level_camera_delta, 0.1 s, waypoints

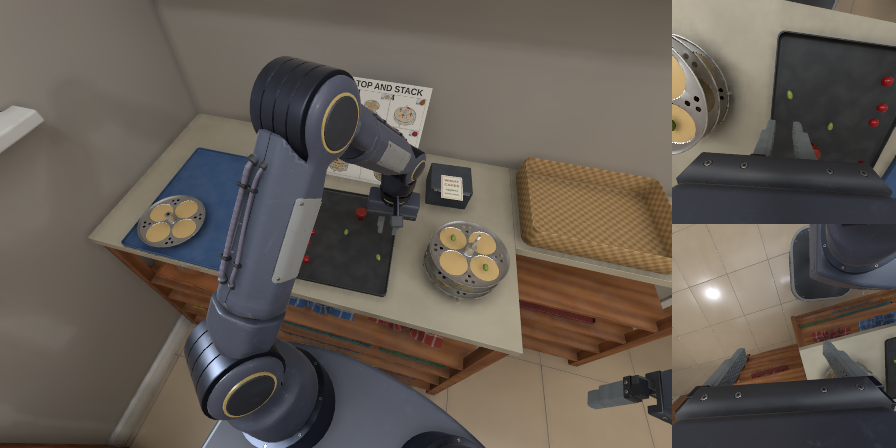R 403 473 26, 0 100 0, -89 0 45, 110. L 129 633 446, 1 100 0, -98 1 20, 24. Base. Head 27 54. Camera 739, 0 81 59, 100 0 0

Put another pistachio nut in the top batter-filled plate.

R500500500500500500500 L430526538501501501500 B500500500 E497500
